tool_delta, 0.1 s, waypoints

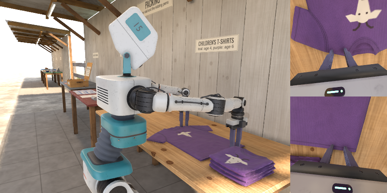R 523 486 1089, 0 100 1, 87 -1 50, 43. L 301 488 1476, 0 100 0, -87 0 -50, 43. Base. Camera 506, 0 18 98, 100 0 0

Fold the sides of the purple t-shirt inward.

R501499503 L501501506 B500500500
